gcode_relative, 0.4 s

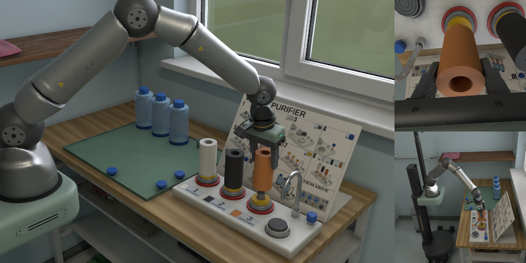R 567 -347 186, 21 0 -98, -2 100 0, 55. Base. Camera -341 -938 765, 66 62 -42, 69 -72 2

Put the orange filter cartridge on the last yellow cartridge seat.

G91 G1 X-0.1 Y0.8 Z-14.0 A0.0 B0.0 C0.0 S50.1
